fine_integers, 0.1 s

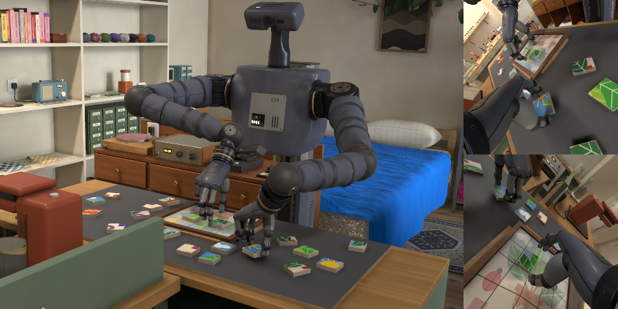R 466 26 55, 1 -3 -100, 100 5 1, 62, tips 15 8 124, 24 85 125, 6 86 125, -10 41 63, -22 40 56. L 590 219 38, 0 0 -100, 42 91 0, 43, tips 15 -19 124, 23 -76 125, 7 -76 125, -10 -40 60, -21 -40 54. Base. Camera 1718 781 540, -85 -48 -22, -50 87 3
46625,2643,5533,21482,22546,-239,6229,1539,829,12428,2379,8530,12526,637,8585,12515,-1016,4063,6261,-2173,3960,5634,58993,21857,3770,6818,30616,-63,4266,1513,-1871,12419,2332,-7647,12537,661,-7628,12495,-963,-4019,5969,-2107,-3956,5444,0,0,0

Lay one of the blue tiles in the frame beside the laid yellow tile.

47880,-2385,6017,22919,21100,-270,6282,1546,785,12425,2369,8632,12522,632,8613,12517,-1016,4063,6461,-2195,4008,5749,58575,20551,5149,6550,30676,-64,2789,1613,-3471,12119,2255,-6875,12442,646,-6865,12308,-963,-4119,5669,-2107,-4056,5244,0,1,-3
